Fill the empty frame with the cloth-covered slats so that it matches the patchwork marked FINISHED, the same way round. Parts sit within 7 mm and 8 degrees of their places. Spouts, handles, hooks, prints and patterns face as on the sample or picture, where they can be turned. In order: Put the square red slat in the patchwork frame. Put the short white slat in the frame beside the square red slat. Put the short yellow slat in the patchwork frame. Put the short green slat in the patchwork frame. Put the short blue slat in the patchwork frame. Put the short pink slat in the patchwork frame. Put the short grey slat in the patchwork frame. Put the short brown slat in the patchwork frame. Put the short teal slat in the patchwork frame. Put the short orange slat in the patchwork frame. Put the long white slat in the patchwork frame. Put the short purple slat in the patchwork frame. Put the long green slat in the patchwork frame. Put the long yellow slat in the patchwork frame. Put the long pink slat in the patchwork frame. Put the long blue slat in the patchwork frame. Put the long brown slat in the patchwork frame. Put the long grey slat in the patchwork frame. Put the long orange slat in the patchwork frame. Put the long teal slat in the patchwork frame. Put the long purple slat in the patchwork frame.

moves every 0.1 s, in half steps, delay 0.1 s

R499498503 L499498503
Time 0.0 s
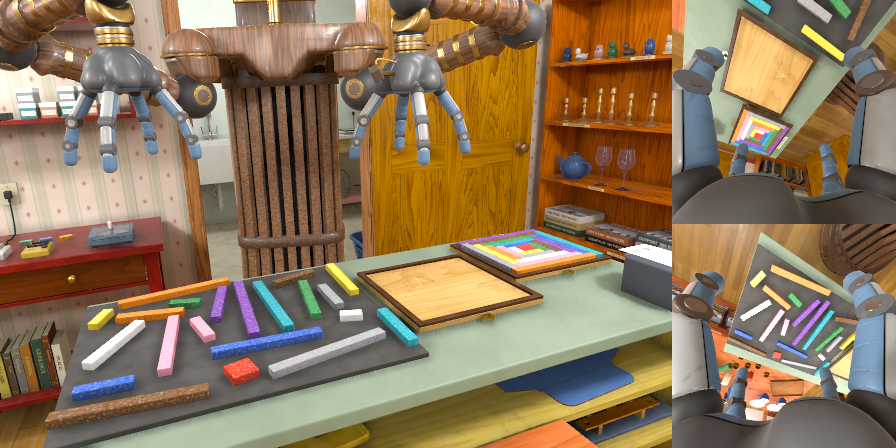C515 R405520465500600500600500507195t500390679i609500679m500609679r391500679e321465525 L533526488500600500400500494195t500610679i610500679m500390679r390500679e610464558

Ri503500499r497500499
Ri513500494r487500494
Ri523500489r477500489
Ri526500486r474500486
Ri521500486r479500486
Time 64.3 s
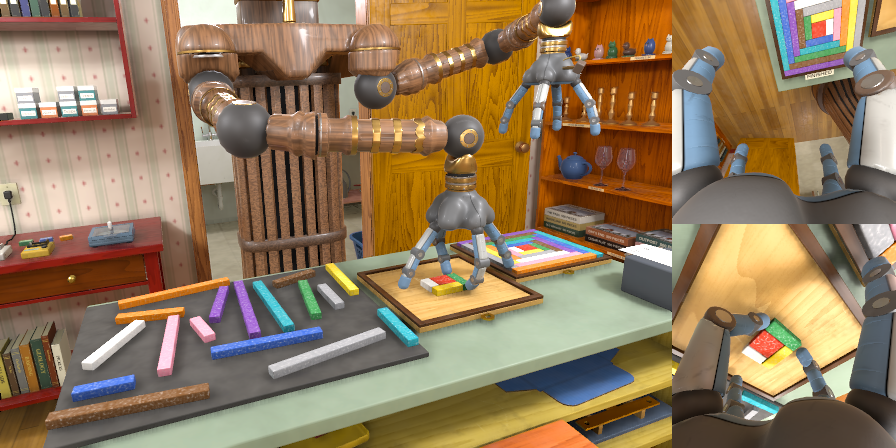C515 R557591481500600500535500406065t500458679i627500671m500543679r373500671e452513483 L631526559500600500441500420195t500610679i610500679m500390679r390500679e628469663

R487464495500498500500t500487499i514500490m500512499r486500490
R473464489500494500500i511500492r489500492
R455470480500488500500t500497500i507500495r493500494
R441480470500482500500i504500497m500502500e450488483
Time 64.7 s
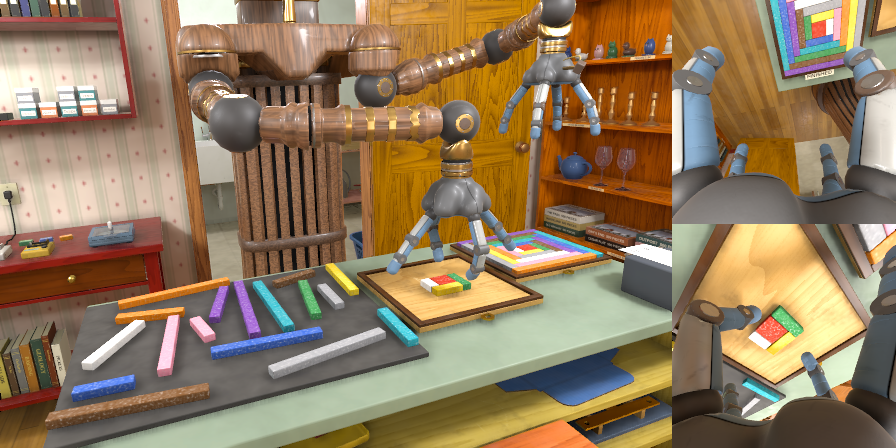C515 R553584479500600500538499408092t500444679i643500660m500555679r357500660e449510481 L631526559500600500441500420195t500610679i610500679m500390679r390500679e628469663

R425488461500478500500r498500498e439488481
R415492456501476502500i501500499e426496483
R408496453501474502500e422500485
R404498451501474502500e422498488
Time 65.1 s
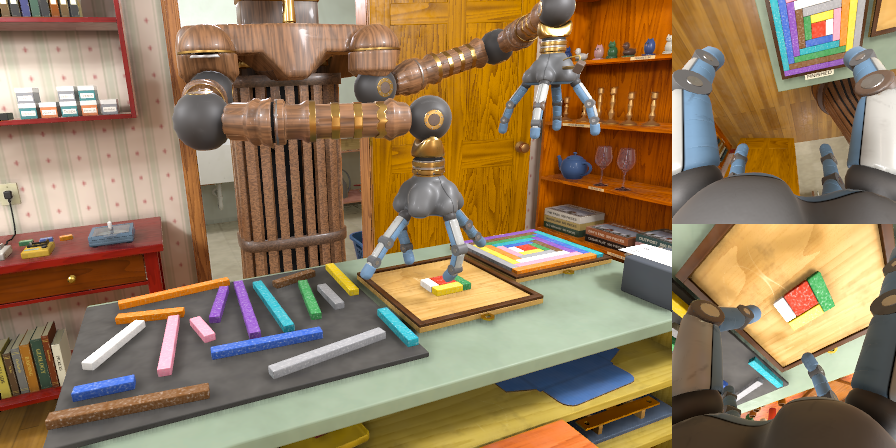C515 R537581470500600500554499416093t500444679i646500658m500556679r354500658e434507477 L631526559500600500441500420195t500610679i610500679m500390679r390500679e628469663

R403498449500474500500e417500491
R404498451500476500500e419496494
R404500451501476502500e424496498
R406498450501474502500e426496501
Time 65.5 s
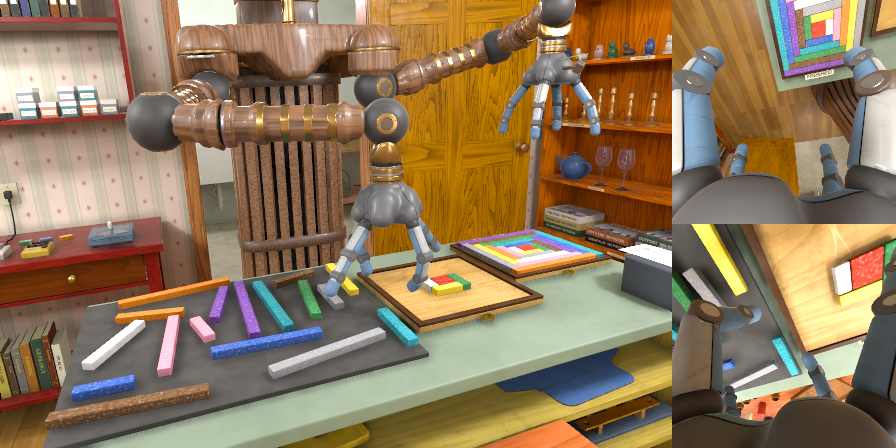C515 R516581459501600500569499428093t500444679i646500658m500556679r354500657e414507474 L631526559500600500441500420195t500610679i610500679m500390679r390500679e628469663

R403498449501474502500e430496504
R403498449500474500500e428500508
R403500449498474501500e432500510
R404500451498474501500e437498511
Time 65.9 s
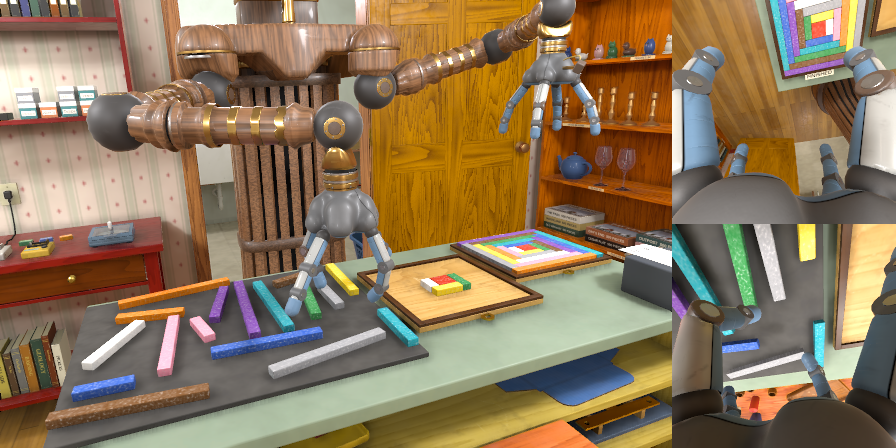C515 R495581447501600500583499444093t500444679i646500658m500556679r354500657e396506475 L631526559500600500441500420195t500610679i610500679m500390679r390500679e628469663

R404498451500476500500e437498514
R403498449500476500500e444496514
R403498449499474503500e445492515
R406498450498474501500e452498515
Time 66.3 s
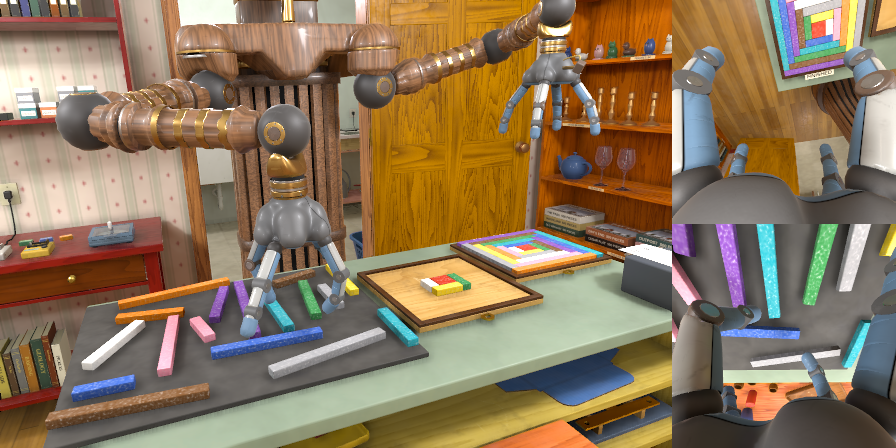C515 R475581436501600500592499461093t500444679i646500658m500556679r354500657e381505479 L631526559500600500441500420195t500610679i610500679m500390679r390500679e628469663

R406498450500474500500e455500516
R404498451500474500500e458496516
R404502451498474501500e458498516
R403498449498476501500e466494513
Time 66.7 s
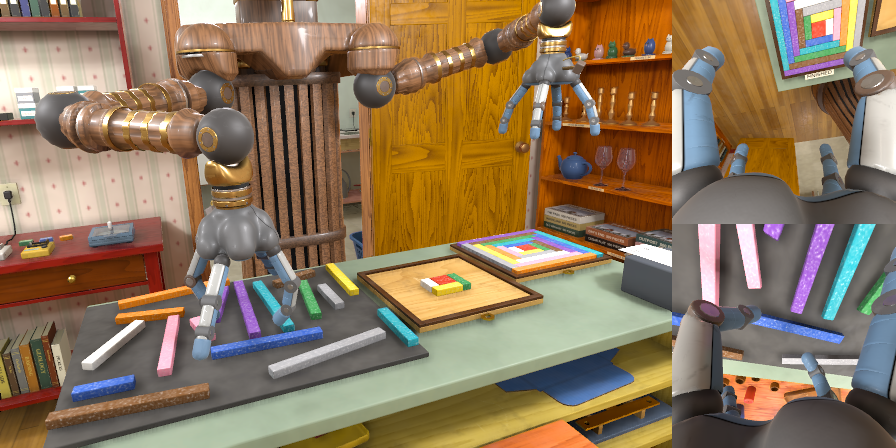C515 R454581425501600500598500481093t500444679i646500658m500556679r354500657e369505483 L631526559500600500441500420195t500610679i610500679m500390679r390500679e628469663

R404500451500476500500e470498513
R406498450498474501500e475496512
R407506454498474501500e476506514
R412506455498474501500e484502508
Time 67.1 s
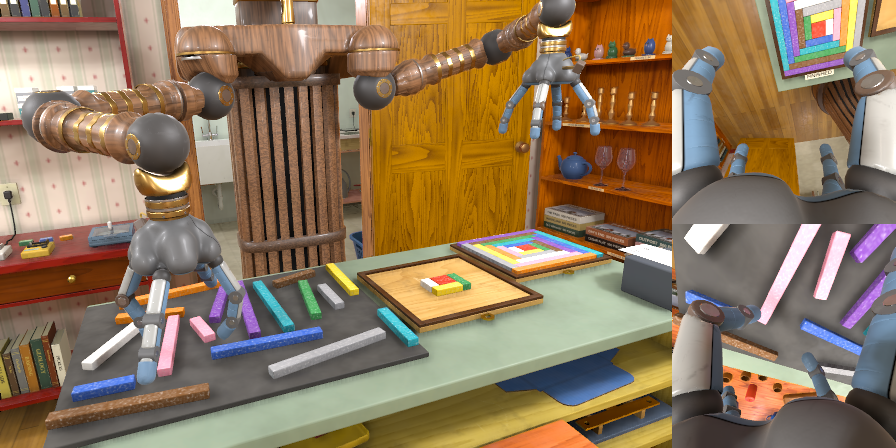C515 R434582413500600500600500501093t500444679i646500658m500556679r354500657e360504486 L631526559500600500441500420195t500610679i610500679m500390679r390500679e628469663

R419510458498474501500e491504504
R430512465498474501500e493510504
R441512470498478501500e498506501
R450514476498480501500
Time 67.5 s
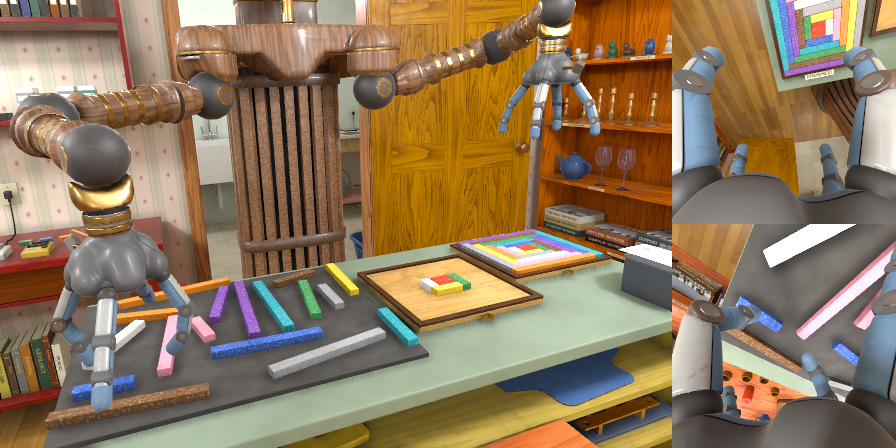C515 R417584404500600500598500520093t500444679i646500658m500556679r354500657e356505489 L631526559500600500441500420195t500610679i610500679m500390679r390500679e628469663

R463512484498484501500
R473508489500488500500
R483504492
R491502497498498501500
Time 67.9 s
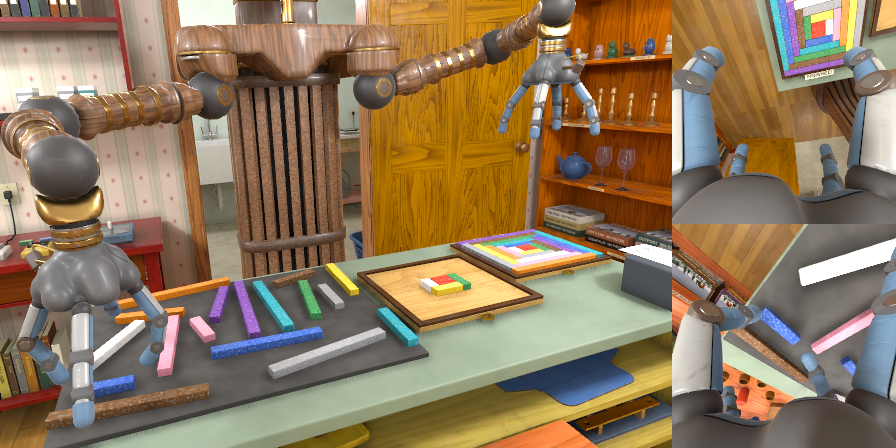C515 R410587400500600501595499531093t500444679i646500658m500556679r354500657e356506489 L630526559500600500441500420195t500610679i610500679m500390679r390500679e628469663

R496500498
hold
hold
hold
hold
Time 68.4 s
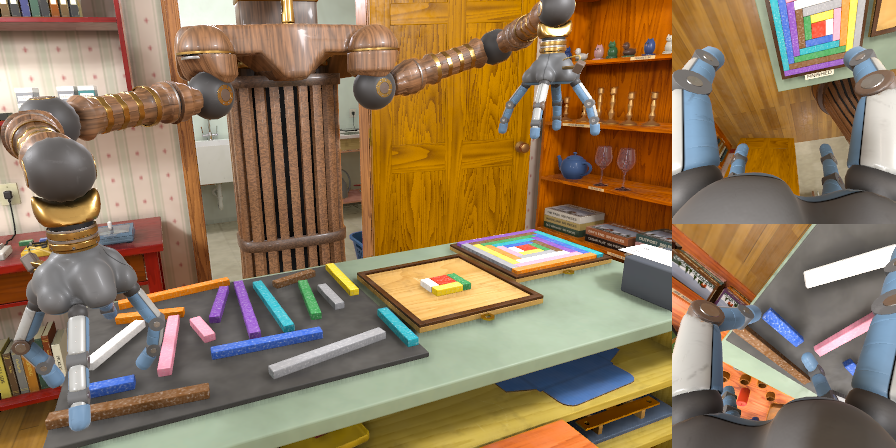C515 R409587400500600500595500532093t500444679i646500658m500556679r354500657e356506489 L630526559500600500441500420195t500610679i610500679m500390679r390500679e628469663

R498506504
R496514505
R497520502
R498520501
R499516503
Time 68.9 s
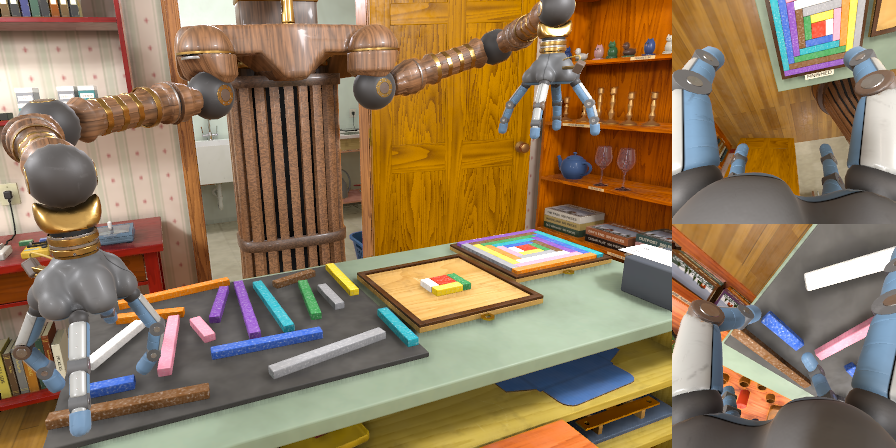C515 R409590400500600500595500532093t500444679i646500658m500556679r354500657e356508489 L630526559500600500441500420195t500610679i610500679m500390679r390500679e628469663

R499512503
R498506501
R498504501499500498500
hold
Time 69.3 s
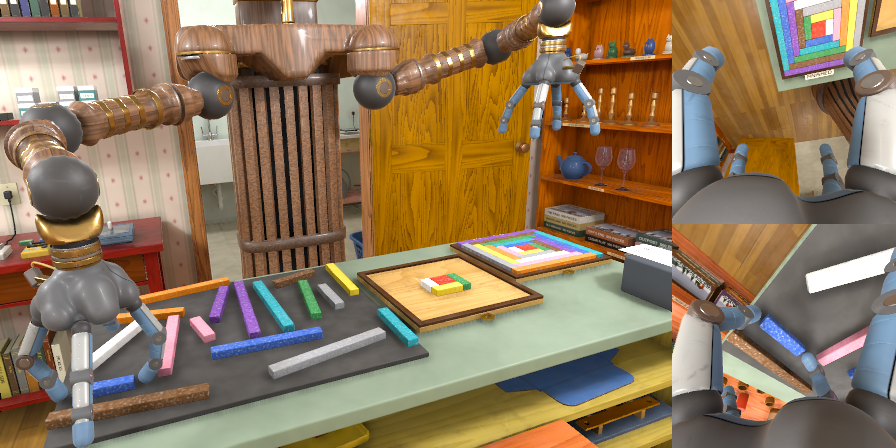C515 R409593400500600500595500532093t500444679i646500658m500556679r354500657e356510489 L630526559500600500441500420195t500610679i610500679m500390679r390500679e628469663

hold
hold
Rt500506500m500495500
Rm500490500
Rt500506500m500495500
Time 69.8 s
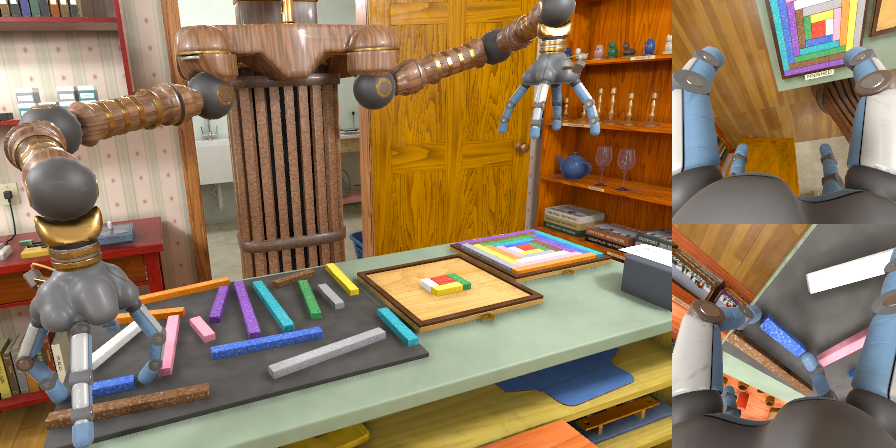C515 R409594400500600500595500532090t500445679i646500658m500555679r354500657e356510490 L630526559500600500441500420195t500610679i610500679m500390679r390500679e628469663

Rt500505500m500495500
Rt500502499i499500501m500498499r501500501
Rt500504498i496500504m500494498r506500505
Ri493500506r508500506
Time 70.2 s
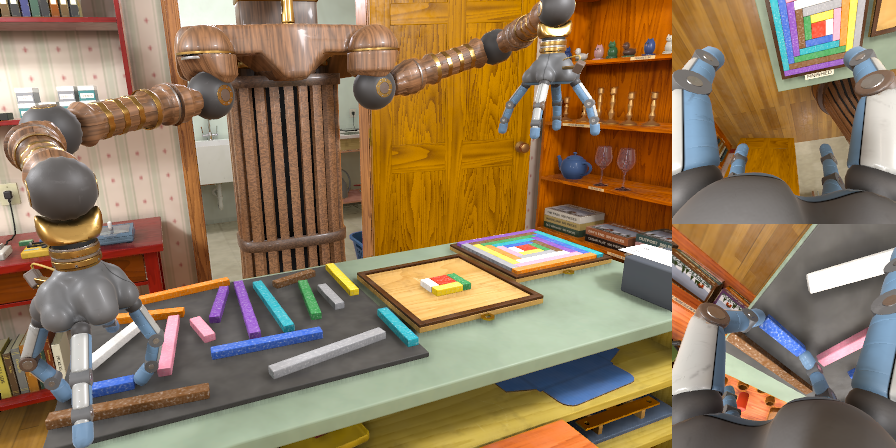C515 R409593400500600500595500532079t500451679i646500658m500550679r355500658e356510490 L630526559500600500441500420195t500610679i610500679m500390679r390500679e628469663

Rt500504499i493500506m500493499r508500506
R499494503i494500505r508500506
R499486503i495500504e507488493
R498478501r506500504
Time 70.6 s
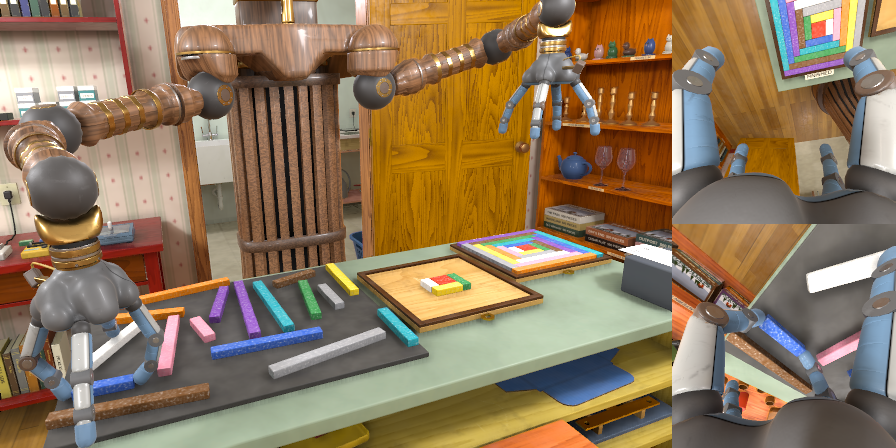C515 R409593400500600500595500532078t500451679i638500665m500548679r365500666e356510490 L630526559500600500441500420195t500610679i610500679m500390679r390500679e628469663

R498470501r507500505
R504466507
R514462514
R530466523
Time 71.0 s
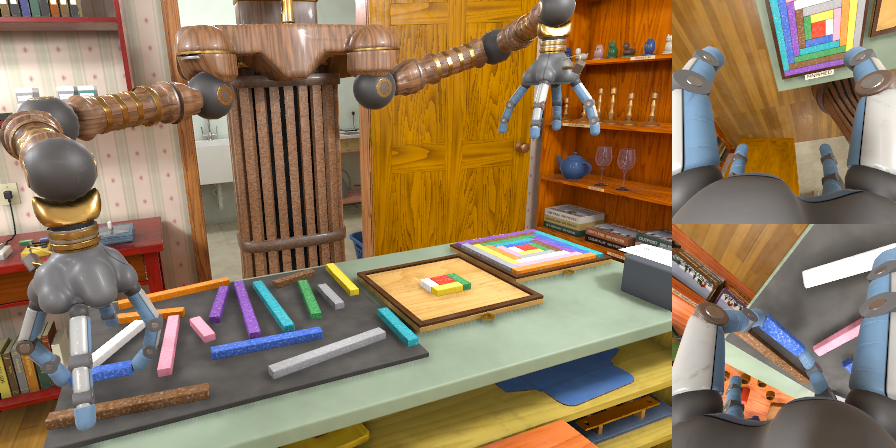C515 R410586400501600500595500532078t500451679i635500667m500548679r372500671e355506490 L630526559500600500441500420195t500610679i610500679m500390679r390500679e628469663

R548474532e507484496
R565484543e512488492
R576492552e518498488
R585496558e519504489
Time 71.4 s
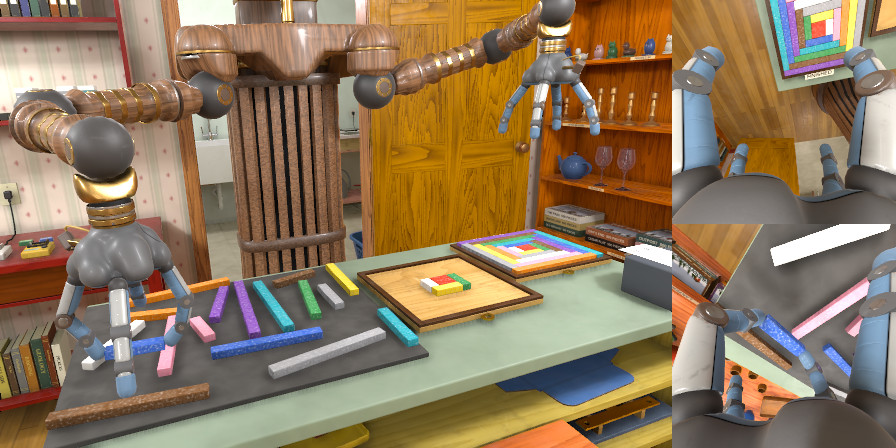C515 R422582408500600499595500531078t500451679i635500667m500548679r373500671e355503489 L630526559500600500441500420195t500610679i610500679m500390679r390500679e628469663

R591496559e528500484
R592498561502498499500
R592500561
R592498561e540502480
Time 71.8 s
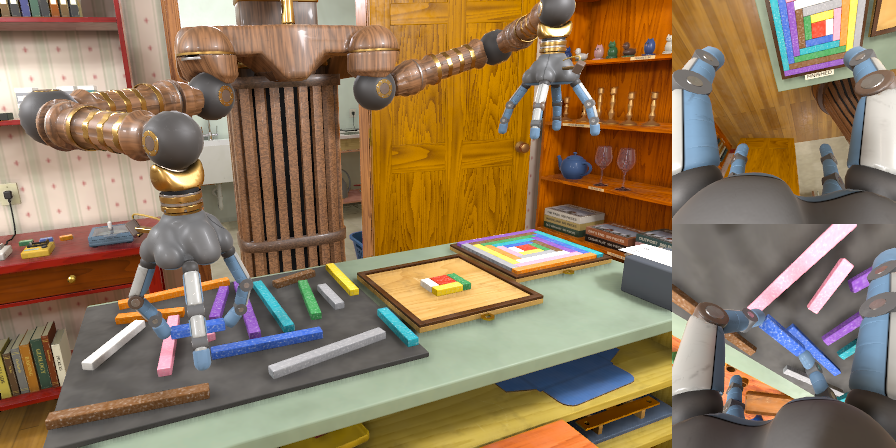C515 R442582421500600499595500532078t500451679i635500667m500548679r373500671e359503487 L631526559500600500441500420195t500610679i610500679m500390679r390500679e628470663

R590498562
R592498561502498499500
R593500563e555506478
R592498561e558502478
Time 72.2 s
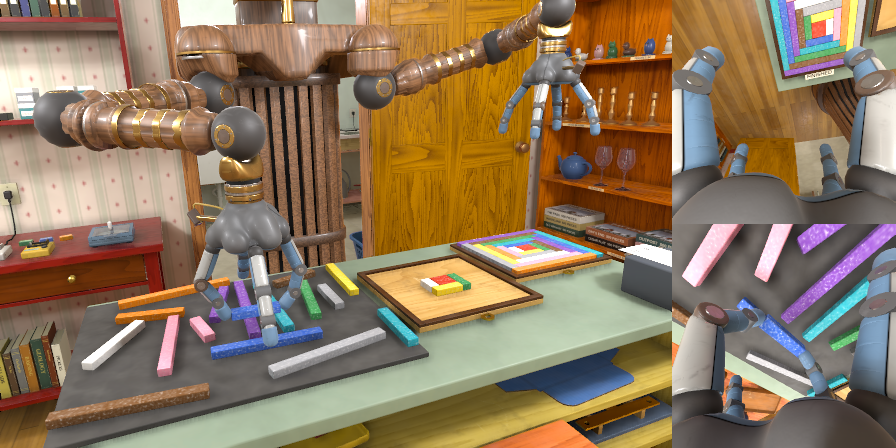C515 R462581434500600500595500533078t500451679i635500667m500548679r373500671e368504483 L631526559500600500441500420195t500610679i610500679m500390679r390500679e628469663

R589498561e560504479
R590500562500498500500e566508480
R592498561e571508481
R592498561e577506482
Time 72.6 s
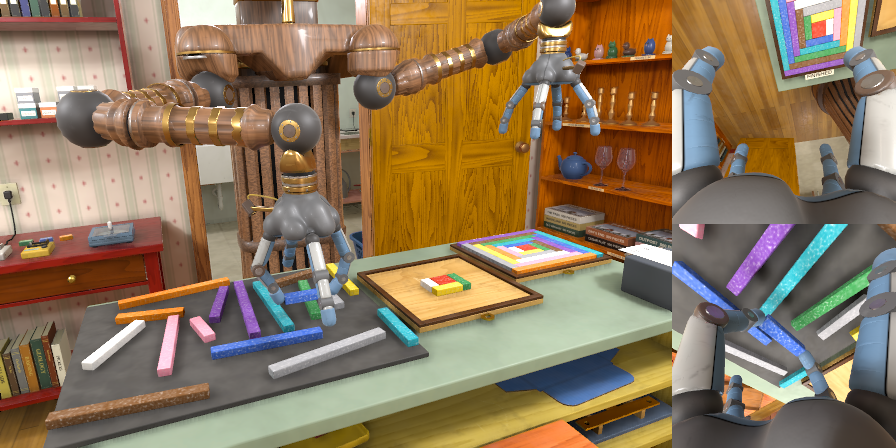C515 R483581448500600499594501533078t500451679i635500667m500548679r373500671e381504478 L631526559500600500441500420195t500610679i610500679m500390679r390500679e628469663

R590500562e576504485
R589498561502498499500e580502487
R591498559e587502490
R592500561
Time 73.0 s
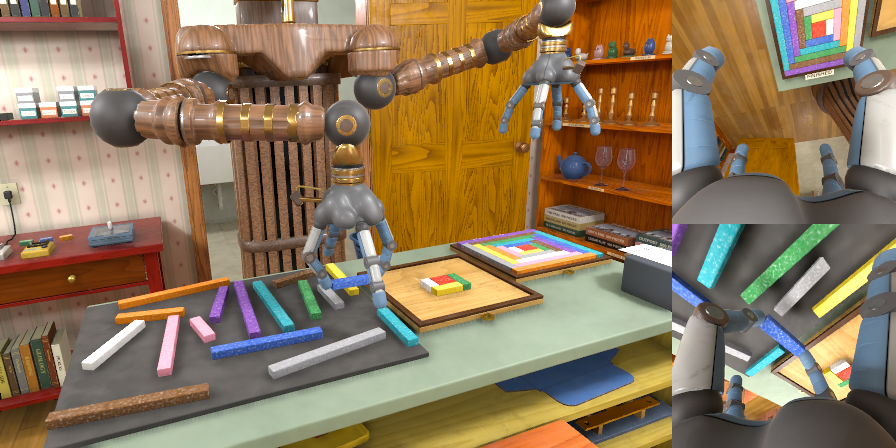C515 R503581461499600500594501534078t500451679i635500667m500548679r373500671e398504475 L631526559500600500441500420195t500610679i610500679m500390679r390500679e628469663

R590500562
R589502561e590508502
R587502557499498498500e585504505
R579506553e580506508
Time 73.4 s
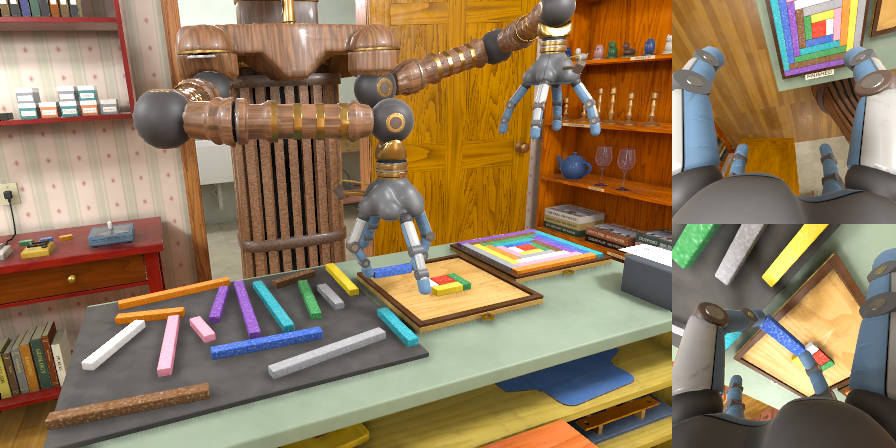C515 R524582474499600500594501534078t500451679i635500667m500548679r373500671e417506474 L631526559500600500441500420195t500610679i610500679m500390679r390500679e628469663

R570510550e577508511
R560510542
R550510534
R538508528501498497500
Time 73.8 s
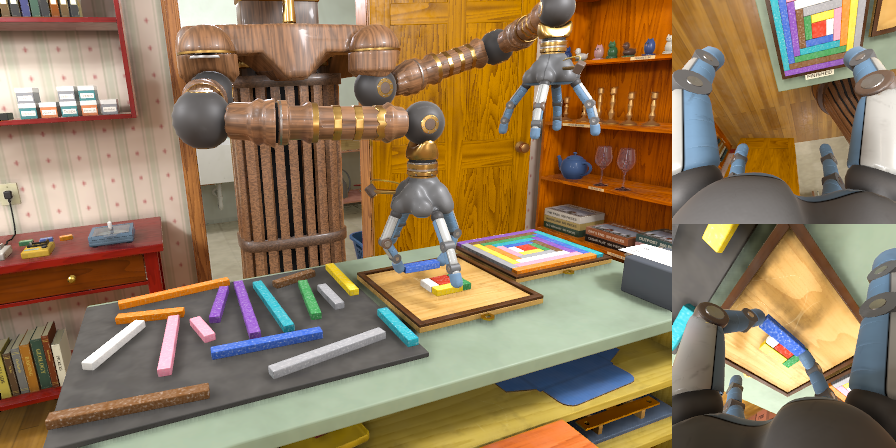C515 R539585484499600500594501535078t500451679i635500667m500548679r373500671e434507477 L631526559500600500441500420195t500610679i610500679m500390679r390500679e628469663

R527508523
R517506515
R511502509
R505500504
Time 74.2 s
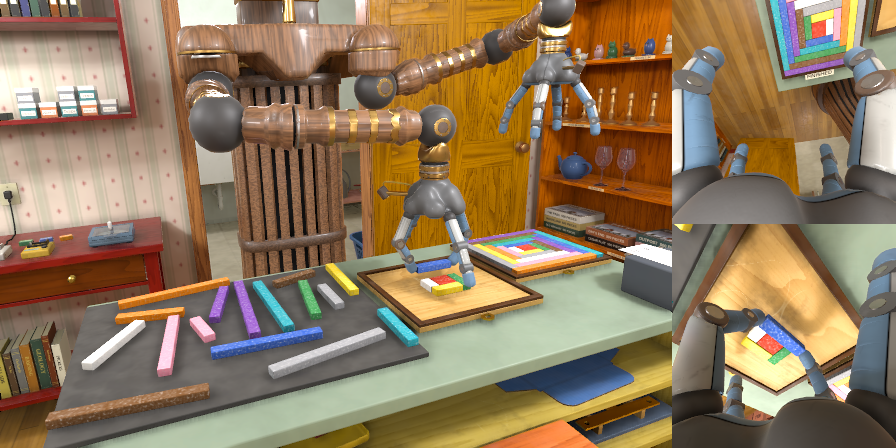C515 R545586488500600500593500536078t500451679i635500667m500548679r373500671e441509478 L631526559500600500441500420195t500610679i610500679m500390679r390500679e628469663

hold
hold
R497498502
hold
R498502501
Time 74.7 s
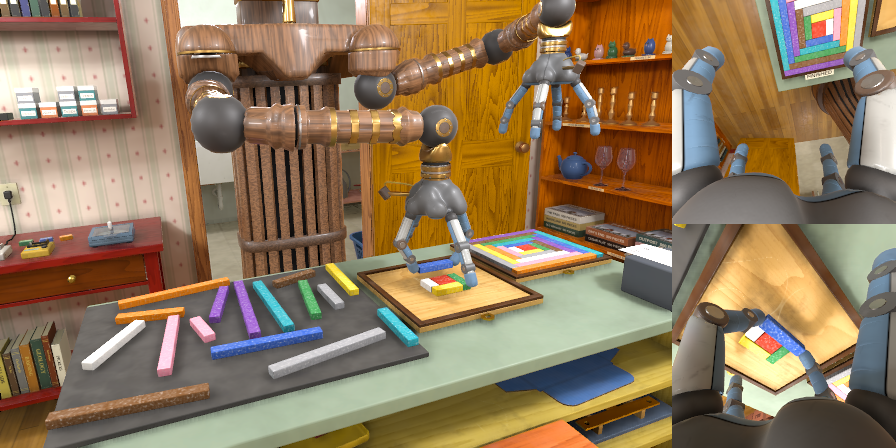C515 R546587488500600500593500536078t500451679i635500667m500548679r373500671e442509479 L631526559500600500441500420195t500610679i610500679m500390679r390500679e628469663

R498510501
R498516504e509506503
R498518504e509506503
R498516501
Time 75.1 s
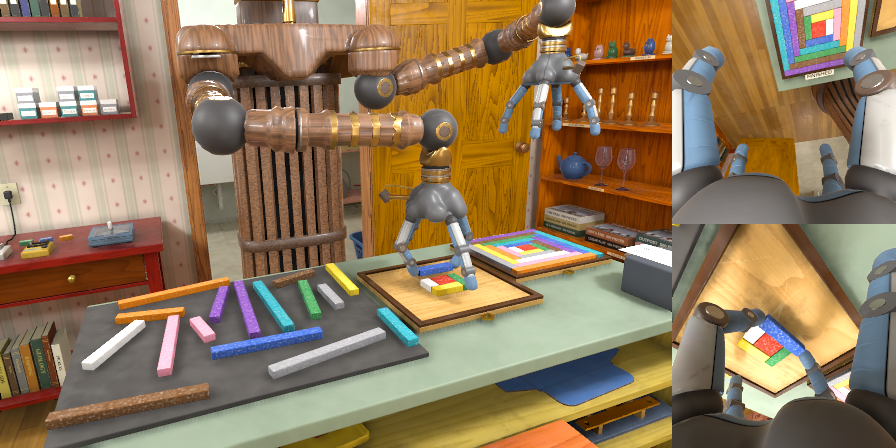C515 R546589489500600500593500536078t500451679i635500667m500548679r373500671e442510479 L631526559500600500441500420195t500610679i610500679m500390679r390500679e628469663

R497512499
R499506498
R499502498
R497500499
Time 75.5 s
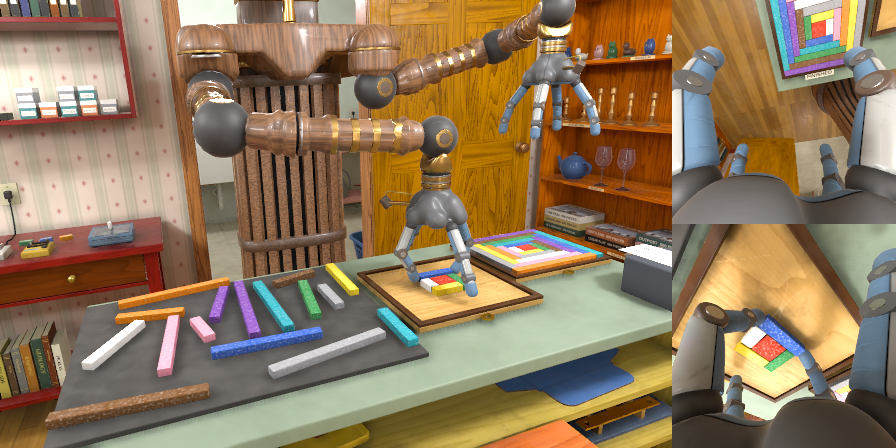C515 R546592488500600500593500536078t500451679i635500667m500548679r373500671e442511479 L631526559500600500441500420195t500610679i610500679m500390679r390500679e628469663

R497500499498500501500
hold
hold
hold
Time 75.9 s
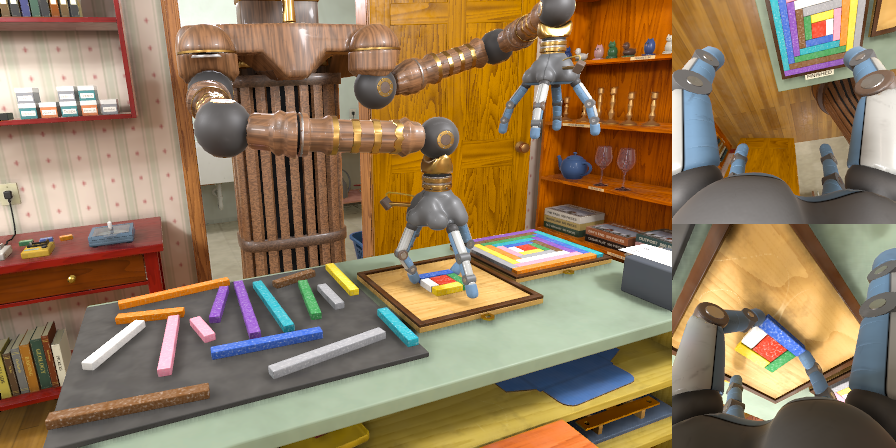C515 R546592488500600500593501536078t500451679i635500667m500548679r373500671e443511479 L631526559500600500441500420195t500610679i610500679m500390679r390500679e628469663

R497498502t500502500m500497499
Rt500499500m500499500
R497500502m500501500
Rt500499500m500502500
R498494501t500498500m500503500
R498486501t500497500m500503500
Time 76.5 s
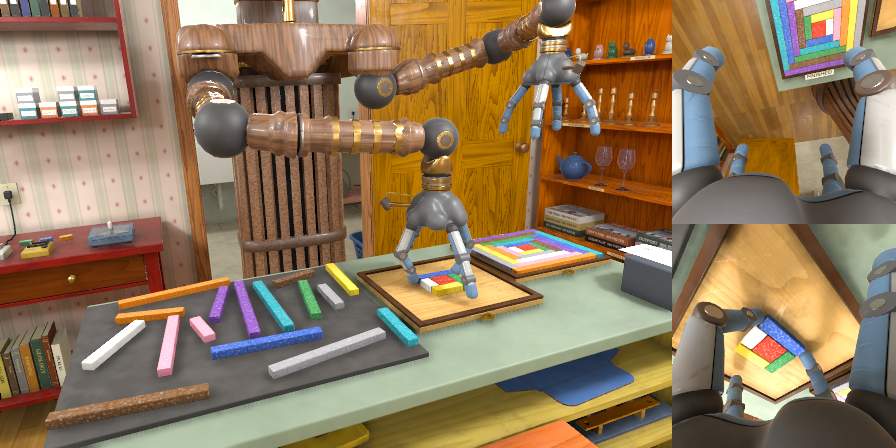C515 R546592488500600500593501536082t500449679i635500667m500550679r373500671e443512479 L631526559500600500441500420195t500610679i610500679m500390679r390500679e628469663

R498476501t500495500i504500497m500506500r492500495
R496470501t500497500i507500494r487500491
R485466496500502500500t500498500i507500494r487500490
R473464492500508500500r490500492e476482492
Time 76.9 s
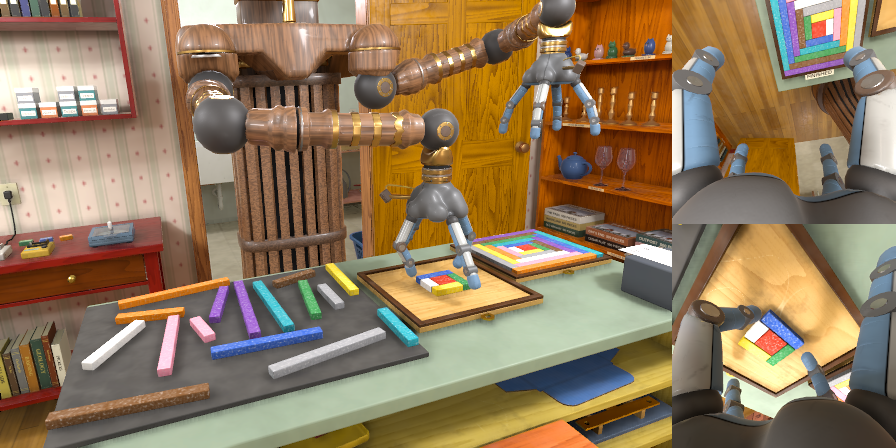C515 R546587488500600499594501535092t500444679i639500664m500556679r363500665e442510479 L631526559500600500441500420195t500610679i610500679m500390679r390500679e628469663

R453470484500514500500i505500496r493500494e463482489
R437480478500520500500e448490487
R419488470502526499500i505500496e423498486
R409490465502530499500i504500496r499500499e413502489
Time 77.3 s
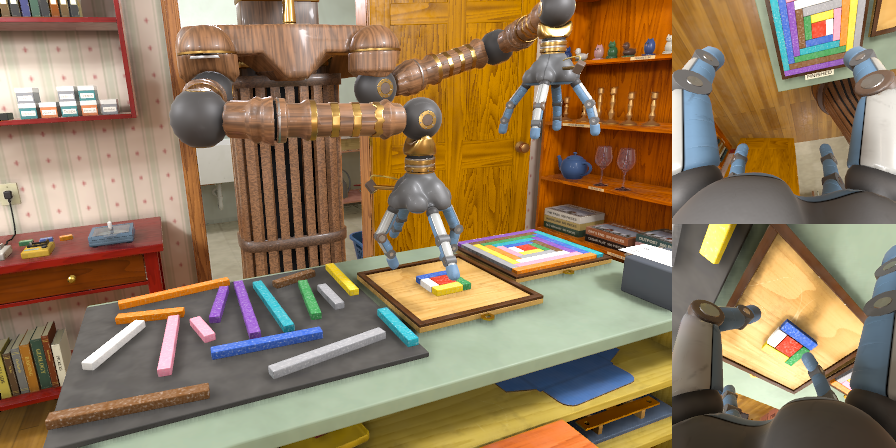C515 R535582483500600499597500523093t500444679i642500661m500556679r355500658e433506476 L631526559500600500441500420195t500610679i610500679m500390679r390500679e628469663

R402496462500530500500e408502492
R399500462501530502500e413502496
R398498460501532502500e406502500
R398498460501532502500e410504505
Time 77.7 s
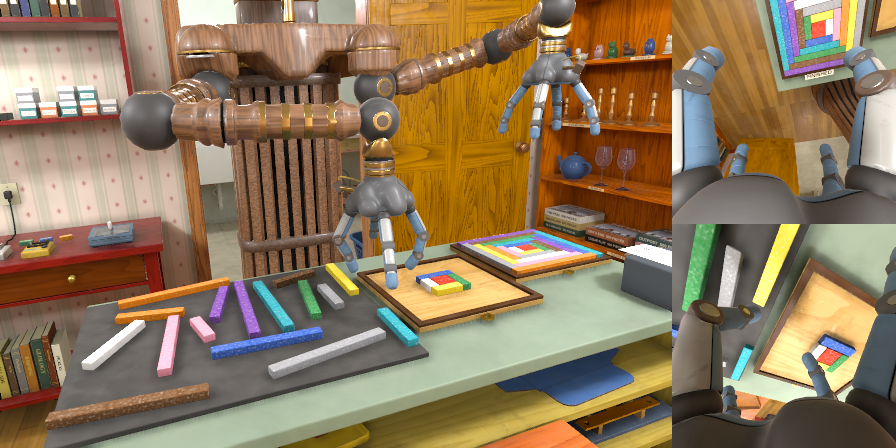C515 R514581475500600500600500500093t500444679i645500658m500556679r355500658e412506474 L631526559500600500441500420195t500610679i610500679m500390679r390500679e628469663

R398498460501530502500e410504510
R399500462500530500500e412498513
R399500462500530500500
R398498460501530502500
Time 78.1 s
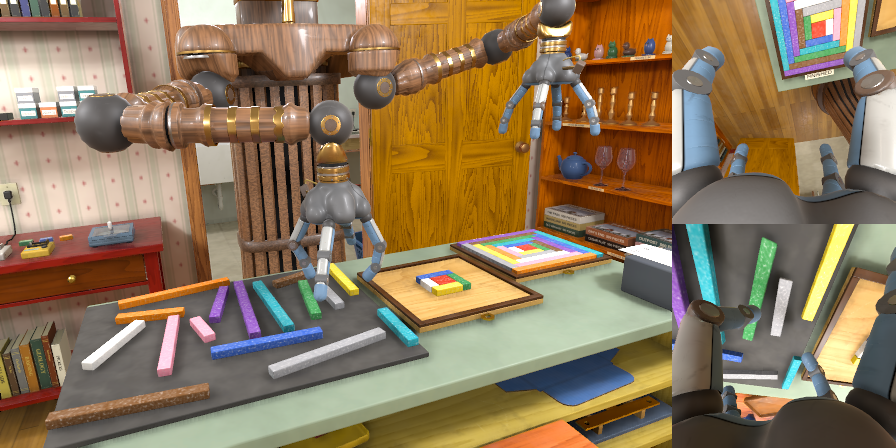C515 R492582466501600500597499476093t500444679i646500658m500556679r355500658e390506476 L631526559500600500441500420195t500610679i610500679m500390679r390500679e628469663

R397498461501532502500e422498524
R399500462500532500500e420494528
R399500462500530500500
R397502461501530502500
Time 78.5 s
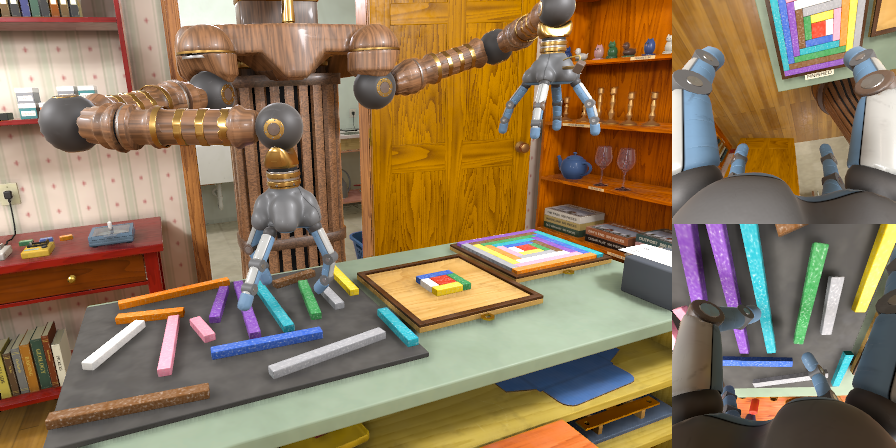C515 R470582457501600500589499454093t500444679i646500658m500556679r355500658e371506482 L631526559500600500441500420195t500610679i610500679m500390679r390500679e628469663

R401504461499532503500
R408506463498532501500e442500532
R416510468500530500500e448498530
R423512472500530500500
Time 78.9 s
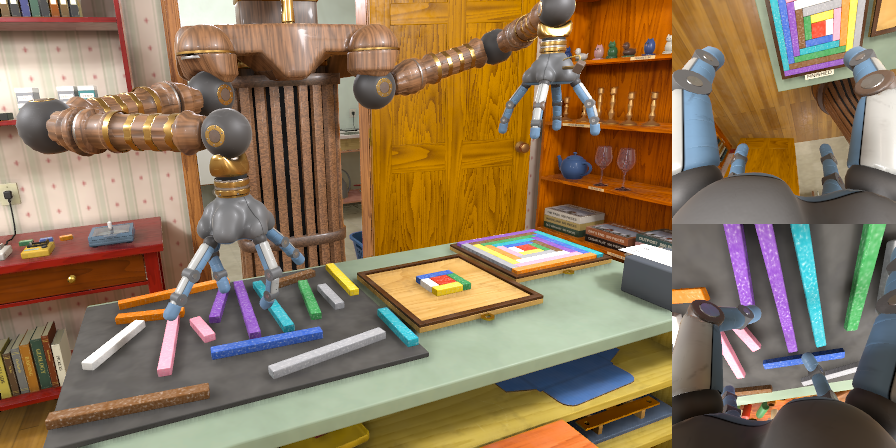C515 R450583448501600500575499434093t500444679i646500658m500556679r355500658e355507490 L631526559500600500441500420195t500610679i610500679m500390679r390500679e628469663

R437512478500528500500
R449512481498526501500
R459512486499520503500
R470510491501514502500
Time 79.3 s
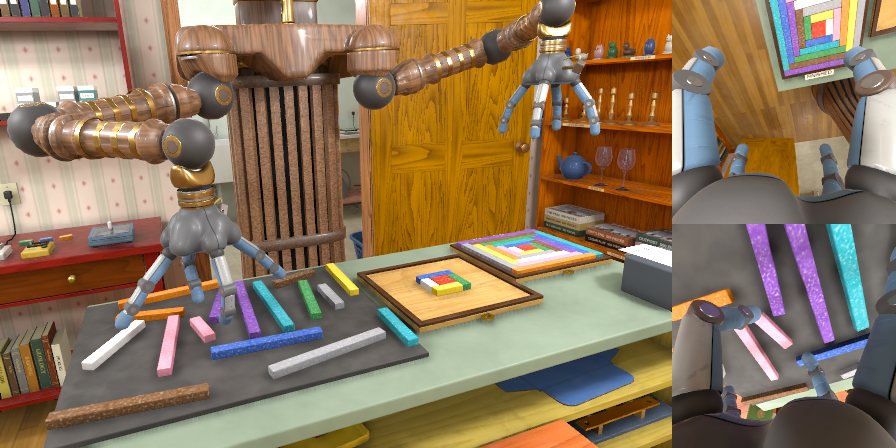C515 R437586443500600500560499420093t500444679i646500658m500556679r355500658e347509496 L630526559500600500441500420195t500610679i610500679m500390679r390500679e628469663

R481506493500508500500
R488502496
hold
hold
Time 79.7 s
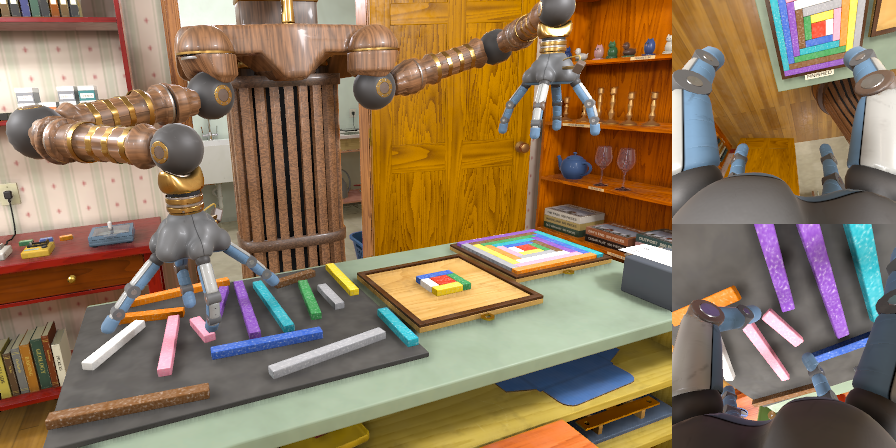C515 R433587442500600500556500417093t500444679i646500658m500556679r355500658e345510497 L631526559500600500441500420195t500610679i610500679m500390679r390500679e628469663

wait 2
R498506501500502500500
R499516503
R499520503e505504497
R500520500e505504497
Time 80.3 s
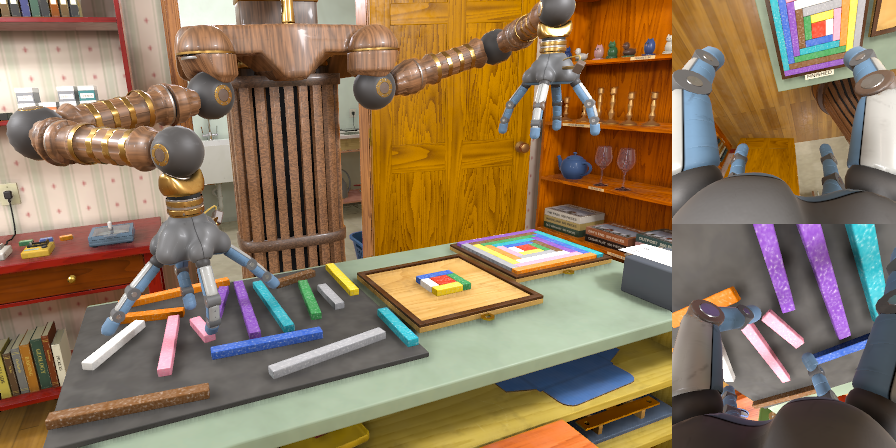C515 R433589442500600500555500417093t500444679i646500658m500556679r355500658e345511497 L631526559500600500441500420195t500610679i610500679m500390679r390500679e628469663

R500518500
R498514501
R498508501
hold
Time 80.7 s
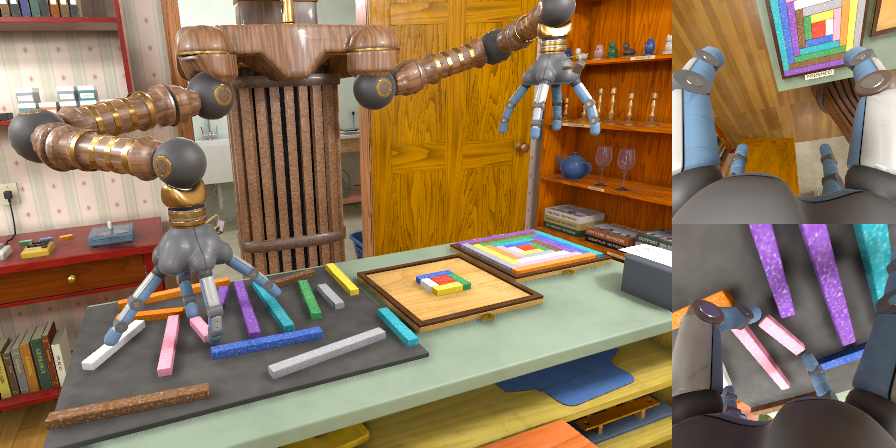C515 R433593442500600500555500417093t500444679i646500658m500556679r355500658e345513497 L631526559500600500441500420195t500610679i610500679m500390679r390500679e628469663

R499500503
hold
R497500502
hold
hold
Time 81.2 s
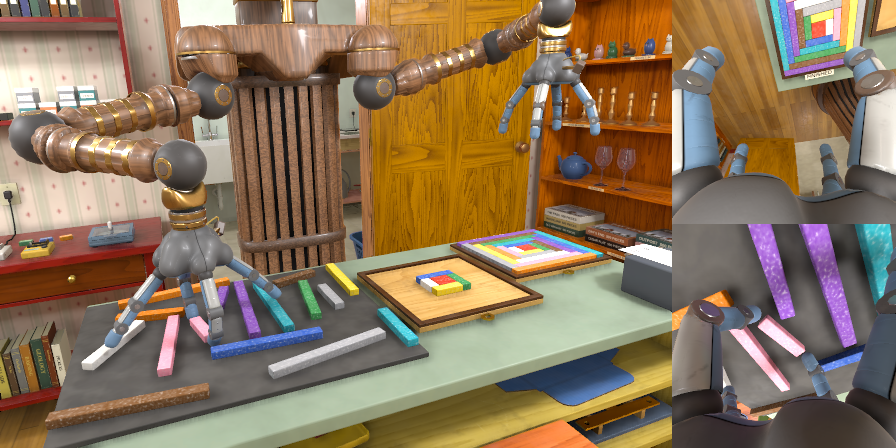C515 R433593442500600500555500417093t500444679i646500658m500556679r355500658e345513497 L631526559500600500441500420195t500610679i610500679m500390679r390500679e628469663

hold
Rt500505500m500495500
hold
R498498501t500505500m500495500
Rt500505500m500495500
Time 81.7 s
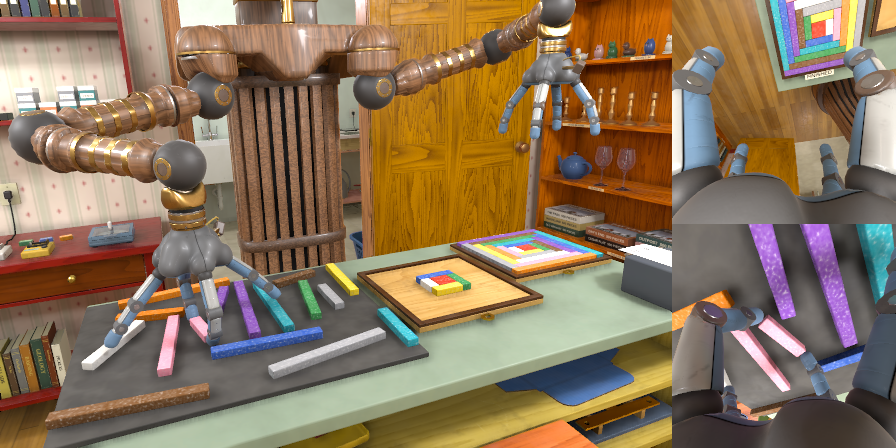C515 R433594442500600500555500417085t500448679i646500658m500552679r355500658e345513497 L631526559500600500441500420195t500610679i610500679m500390679r390500679e628469663

Rt500505500m500495500
Rt500503499i499500501m500495499r501500501
Rt500504499i494500505m500493498r507500506
Ri492500506
Rt500505499i492500506m500493498r508500506
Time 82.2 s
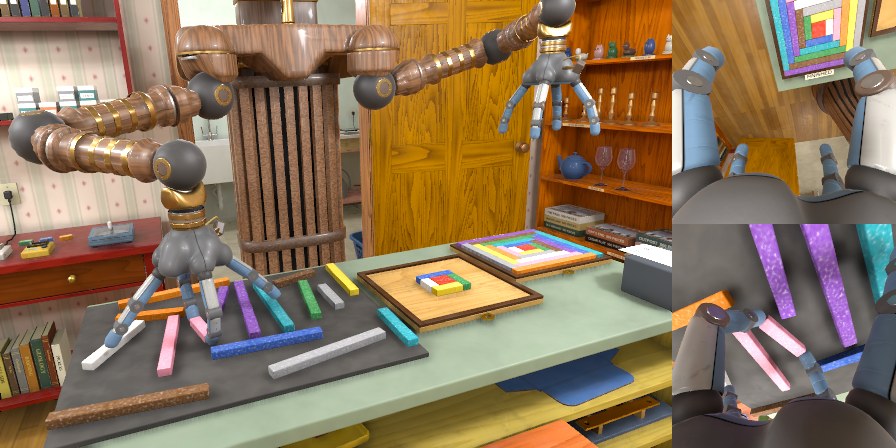C515 R433593442500600500555500417079t500451679i644500659m500549679r356500659e345513497 L631526559500600500441500420195t500610679i610500679m500390679r390500679e628469663

Ri492500506r508500506
R498494501r508500506
R498488501i494500504r508500505
R499478503i493500504
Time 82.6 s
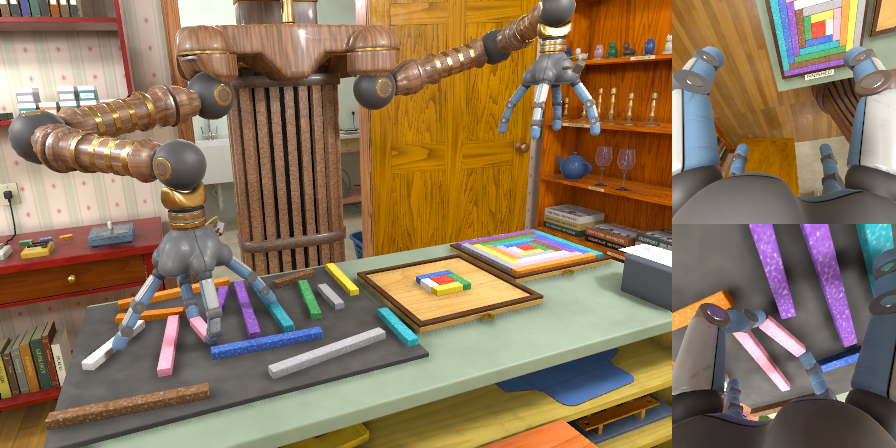C515 R433593442500600500555500417078t500452679i634500667m500549679r366500667e345513497 L631526559500600500441500420195t500610679i610500679m500390679r390500679e628469663

R499470503i494500504r504500502
R505466504
R516464506
R532466512500502500500
